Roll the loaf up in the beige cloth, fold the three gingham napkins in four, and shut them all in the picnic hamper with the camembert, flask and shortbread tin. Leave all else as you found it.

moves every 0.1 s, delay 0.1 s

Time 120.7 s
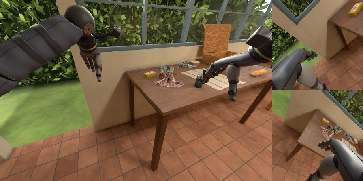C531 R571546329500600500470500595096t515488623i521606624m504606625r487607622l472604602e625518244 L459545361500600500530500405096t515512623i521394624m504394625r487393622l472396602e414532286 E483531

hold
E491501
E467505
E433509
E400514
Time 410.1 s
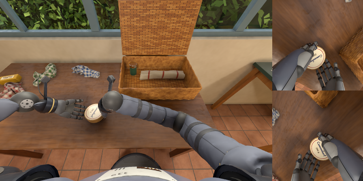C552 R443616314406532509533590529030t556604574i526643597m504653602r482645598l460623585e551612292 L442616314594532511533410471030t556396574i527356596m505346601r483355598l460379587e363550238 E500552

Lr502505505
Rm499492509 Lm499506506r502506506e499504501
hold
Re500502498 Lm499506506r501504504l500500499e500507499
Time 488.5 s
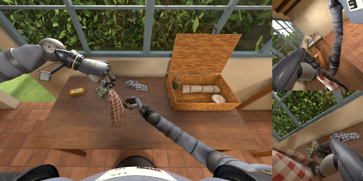C552 R484649339407534514515500599028t515525624i521569625m504568625r488569621l472571609e585628255 L474584320534594497407535509000t513460625i520450625m504451626r487453622l472451609e374550278 E500552

hold
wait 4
R500500499t500504500i500495500m500496500r500496500l500495500
R500500498
R500500497i500495500m500495500r500496500l500495500
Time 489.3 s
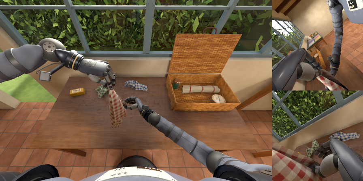C552 R484649339407534514515500599026t515526624i521567625m504567625r488568621l472570609e585628255 L474584320534594497407535509000t513460625i520450625m504451626r487453622l472451609e374550278 E500552

R500500497t500503500i500495500m500495500r500496500l500494500
R499500497t500503500i500495500m500495500r500496500l500494500
R499499497i500495500m500495500r500496500l500494500
R500499497t500503500i500495500m500495500r500496500l501494500
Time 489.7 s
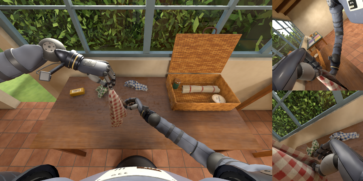C552 R484649338407534514515500599015t515531624i521560625m504561625r488562621l472562609e585628254 L474584320534594497407535509000t513460625i520450625m504451626r487453622l472451609e374550278 E500552

R500500497t500503500i500495500m500495500r500496500l501494500
R500500497t500504500i500495500m500495500r500496500l500494500
R499500498t500504500i500494500m500495500r500496500l500494500
R500500499t500504500i500494499m500495500r500496500l500494500
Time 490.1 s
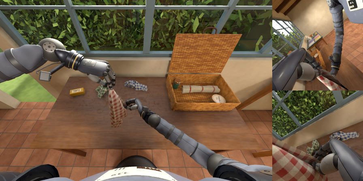C552 R484649336407534514515500599006t515534624i521555626m504555625r488558621l473556610e585628253 L474584320534594497407535509000t513460625i520450625m504451626r487453622l472451609e374550278 E500552

Rt500504500i500493498m500495500r500496500
Rt500504500m500495500r500496500
Rt500506500i500496499r500495500
Rt500505499i500498500r500494500
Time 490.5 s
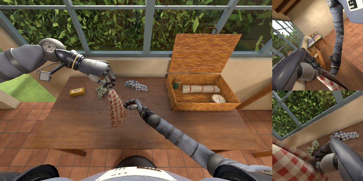C552 R484649336407534514515500599000t515536625i521550625m503549626r488553621l472549610e585628252 L474584320534594497407535509000t513460625i520450625m504451626r487453622l472451609e374550278 E500552

Rt501513496i499493498m501495498
Rt501520493i499489496m501493497
Rt502522492i499488495m501493496
hold
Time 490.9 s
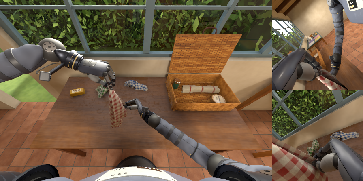C552 R484649336407534514515500599000t515537625i522550626m503548627r488547622l472549610e585628252 L474584320534594497407535509000t513460625i520450625m504451626r487453622l472451609e374550278 E500552

Ri497488495
hold
hold
hold
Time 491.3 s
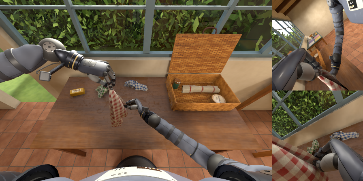C552 R484649336407534514515500599000t515539625i522551626m503548626r488547621l472549610e585628252 L474584320534594497407535509000t513460625i520450625m504451626r487453622l472451609e374550278 E500552

hold
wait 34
R500499503501498499500 L500500500500499501500
R501497506502497498500 L501500499
R502496509503496497500 L502500499500500501500
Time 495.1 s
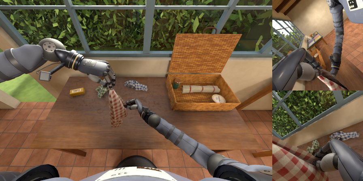C552 R483649336407535513514499599000t515539625i521551626m503548626r488547621l472549610e585628254 L474584320534594497406534509000t513460625i520450625m504451626r487453622l472451609e374550278 E500552

R502496509503495496500 L503500499500500501500
R502495510503494496500 L504500499
R503495510503494496500 L504500498500499502500
R504494511504494496500 L504500498
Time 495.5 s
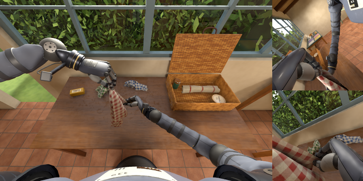C552 R484647340408538509508495600000t515539625i521551626m503548626r488547621l472549610e589623263 L475584320533594497406533508000t513460625i520450625m504451626r487453622l472451609e374550278 E500552

R504493511504493495500 L504500498501500502500
R504492511504493495500 L505501497
R505492512504493494500 L506501497500500502500
R505491512505492494500 L507501497500499502500
